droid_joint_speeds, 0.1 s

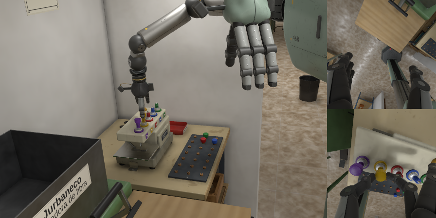R joints 95 46 -129 63 -60 17 -152, 590 -487 236, -1 -3 -100, -13 -99 3, 22, tips 0 -22 145, 23 101 131, 0 17 146, -23 101 131. L joints -17 140 38 113 -78 47 -128, 442 301 624, 0 0 -100, 0 -100 0, 126, tips 0 76 145, 23 -74 147, 0 -74 147, -23 -74 147. Torso joints 923. Base. Camera 678 895 803, -12 -92 -37, -99 16 -7

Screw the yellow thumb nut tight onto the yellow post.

[0.00, 0.01, 0.01, 0.00, -0.02, 0.00, 0.06, 0.95, 0.000, 0.012, -0.006, 0.000, -0.015, 0.012, 0.000, -0.015, -0.006, 0.000, -0.014, 0.012, 0.00, 0.00, 0.00, 0.00, 0.00, 0.00, 0.00, 0.00, 0.000, 0.000, 0.000, 0.000, 0.000, 0.000, 0.000, 0.000, 0.000, 0.000, 0.000, 0.000, 0.000, 0.000, 0.000, 0.00]
